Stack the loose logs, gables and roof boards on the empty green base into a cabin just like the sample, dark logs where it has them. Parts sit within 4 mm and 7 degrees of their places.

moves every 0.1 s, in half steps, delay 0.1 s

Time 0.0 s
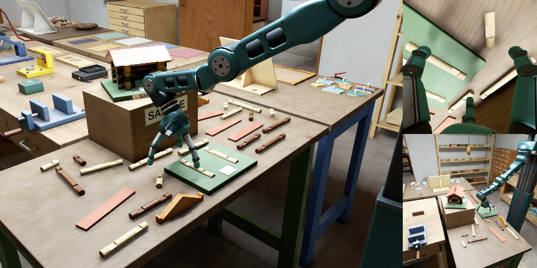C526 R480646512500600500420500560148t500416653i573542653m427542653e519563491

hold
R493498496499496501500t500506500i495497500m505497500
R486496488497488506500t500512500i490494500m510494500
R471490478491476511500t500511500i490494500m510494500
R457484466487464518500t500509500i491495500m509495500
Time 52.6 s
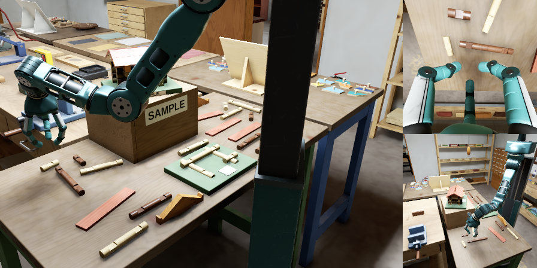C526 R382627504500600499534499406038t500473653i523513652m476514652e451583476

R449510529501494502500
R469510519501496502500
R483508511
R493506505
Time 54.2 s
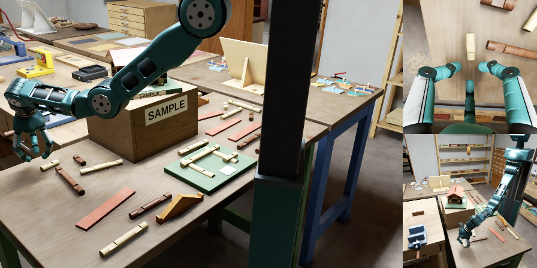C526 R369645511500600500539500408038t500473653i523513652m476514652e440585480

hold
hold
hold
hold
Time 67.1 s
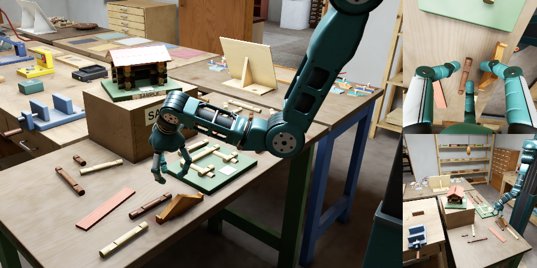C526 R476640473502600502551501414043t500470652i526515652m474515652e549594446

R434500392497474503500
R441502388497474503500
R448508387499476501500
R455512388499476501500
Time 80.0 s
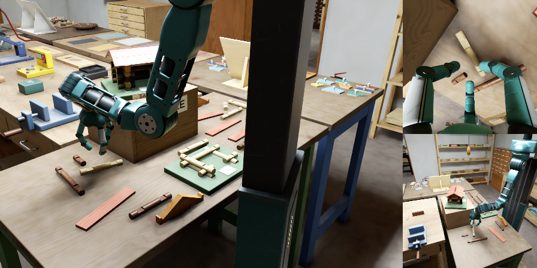C526 R417639517495599509451505413042t500470653i525514652m475515652e473593468

B512500497
hold
hold
hold
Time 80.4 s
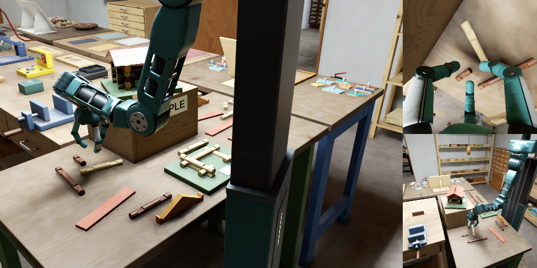C526 R414639520495599509450505413042t500470653i525514652m475515652e467593471

hold
hold
hold
hold
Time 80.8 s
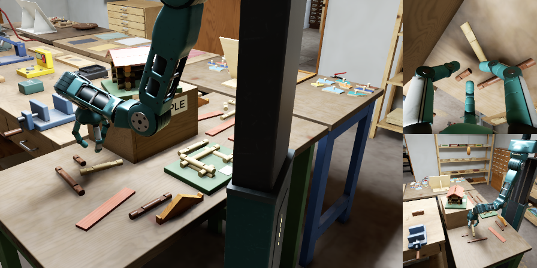C526 R414639520494599509450505413042t500470653i525514652m475515652e467593471

hold
R502498499
R501492497496500497500
R499490494493500495500
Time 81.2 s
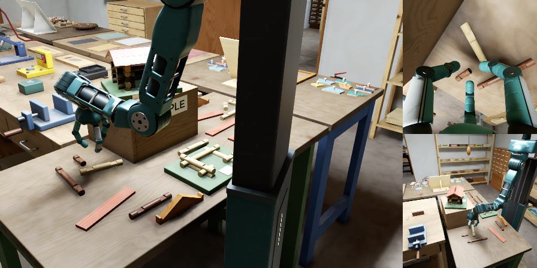C526 R414639519495599509450505413042t500470653i525514652m475515652e467593471

R500516491489500492500
R501542490487502493500
R501546493491502496500
R501534497
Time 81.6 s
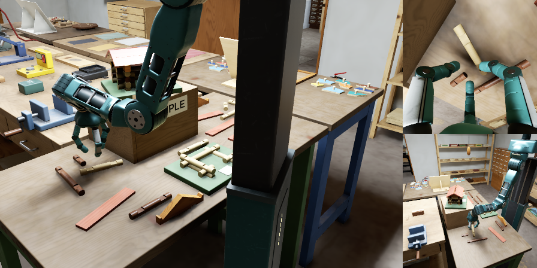C526 R414644518499600501450500414042t500470653i525514652m475515652e465592473

R502518499
hold
hold
hold
R509508500
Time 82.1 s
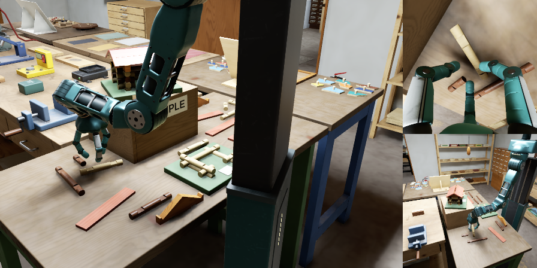C526 R414647517500600500450500414042t500470653i525514652m475515652e465592473

R518518499500498500500
R518522499
R512522500
R507528501
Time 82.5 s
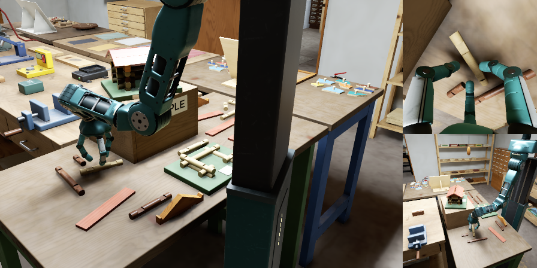C526 R417651517500600500451500413042t500470653i525514652m475515652e468593472

R503532501
R500526500
R500516500t500503500i498499501m502499501
Rt500509500i494496501m507496501
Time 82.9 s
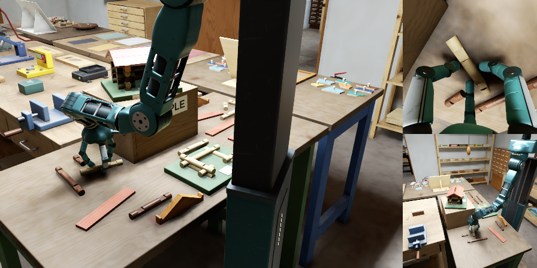C526 R418657517500600500451500413042t500471653i525514652m475514652e468593472

Rt500504500i498499500m502499500
Rt500505498i494496497m507496497
Rt500503500i497498500m503498500
Rt500504500i497498500m504498500
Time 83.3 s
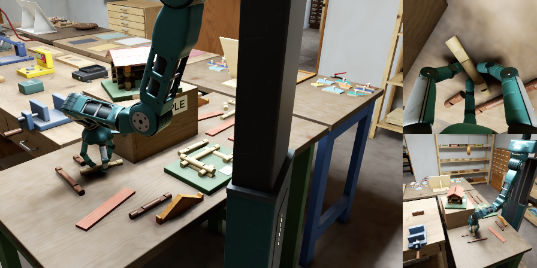C526 R418657517500600500451500413030t500477652i520512652m480511652e468593472

Rt500504501i501501501m498501501
Rt500501499i497498499m502499499
Rt500503498i494496497m505497497
hold
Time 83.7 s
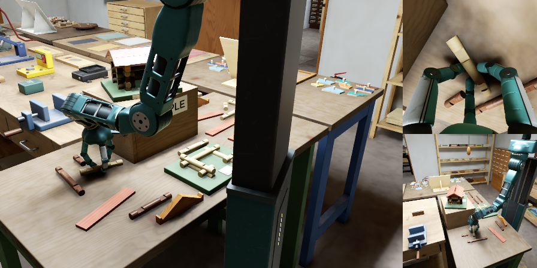C526 R418657517500600500451500413028t500479652i521512653m481511652e468593472

Rt500504498i493496497m505497498
Rt500503499
Rt500503499m504498499
hold
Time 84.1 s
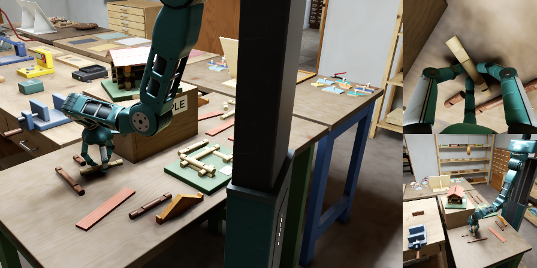C526 R418657517500600500451500413024t500481651i520512652m484509651e468593472

R500494500501500502500
R502486499503500505500
R503474498506500510500
R504464495509500516500
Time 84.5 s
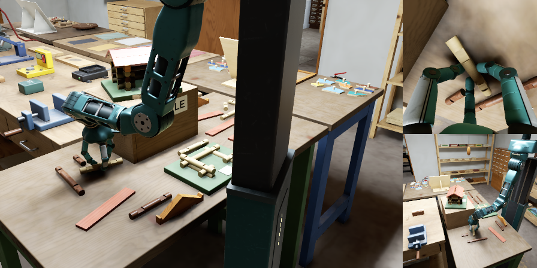C526 R418655517497600501451500413024t500481651i520512652m484509651e469594471

R511450491511500519500
R522440483512498521500
R542438469511498519500
R561442457506498515500
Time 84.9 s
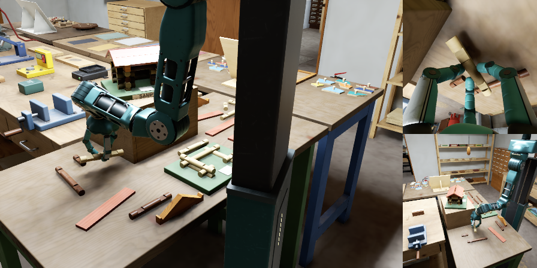C526 R421643515482598510451500413024t500481651i520512652m484509651e480596466

R581452448
R597466448499500498500
R608480464495510491500
R611490486492522486500
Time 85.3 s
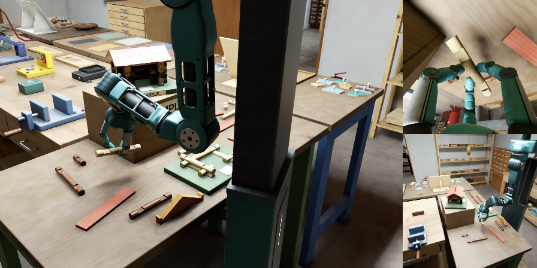C526 R440634504479597511451499413024t500481651i520512652m484509651e499597457

R606498514489538485500
R599502538489550485500
R589504556489556488500
R575506563490556490500
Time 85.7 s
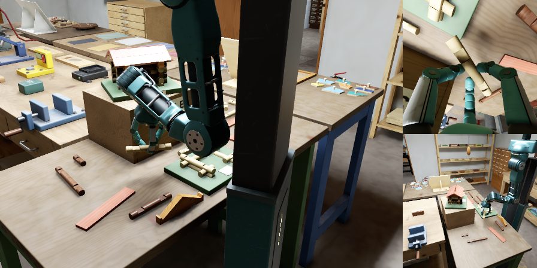C526 R463633508491599508427499431024t500481651i520512652m484509651e504596450

R562506561491548492500
R548508553491538492500
R533510539492528493500
R521510525494516494500
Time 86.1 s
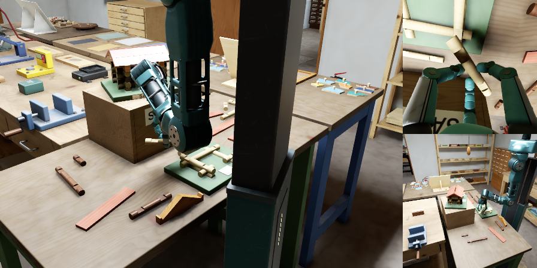C526 R475635520497600503409499458024t500481651i520512652m484509651e494597456

R510506510497508495500
hold
R500500500
hold
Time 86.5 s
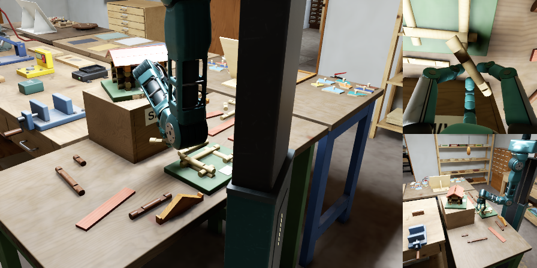C526 R477636522500600500407500463024t500481651i520512652m484509651e492597460

B499500500
B490500500
B476500500
B463500501
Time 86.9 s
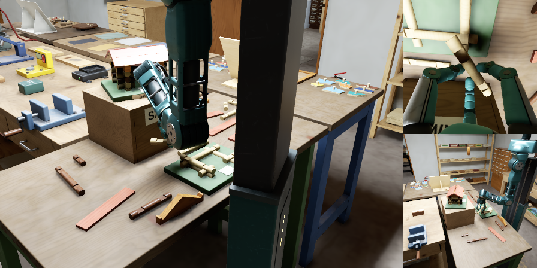C526 R480636521501600500407501463024t500481651i520512652m484509651e496597458

B458500501
B462500501
B476500500
hold
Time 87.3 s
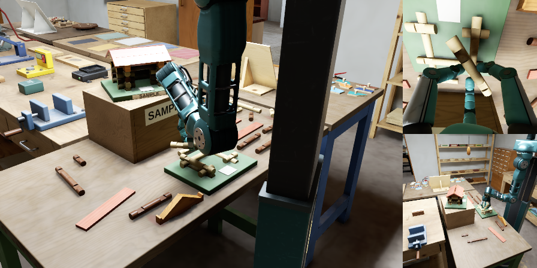C526 R496635514499600501407500463024t500481651i520512652m484509651e508597453

hold
hold
hold
hold
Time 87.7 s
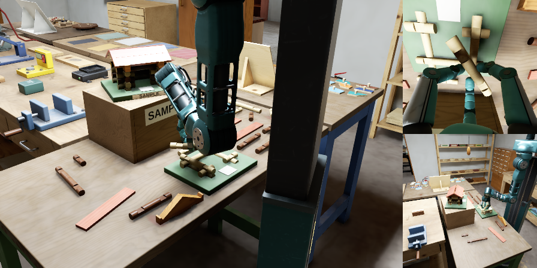C526 R494636515500600500407501463024t500481651i520512652m484509651e510597452

hold
hold
hold
hold
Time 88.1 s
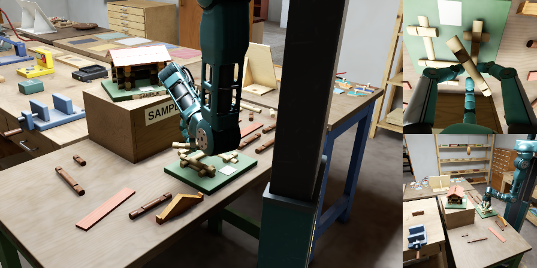C526 R496636514500600501407500463024t500481651i520512652m484509651e510597452

hold
R503490498504502503500
R505482497509504508500
R504476503518514515500
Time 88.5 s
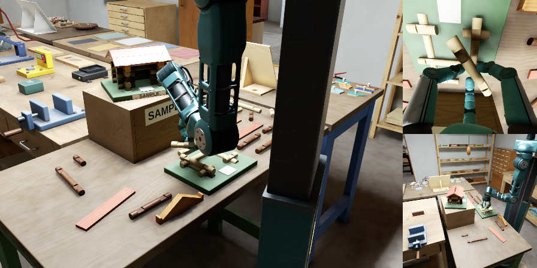C526 R495635514499600503407500464024t500481651i520512652m484509651e510597452

R502474508522528522500
R505478513527544531500
R508486518529558539500
R511492519526568543500
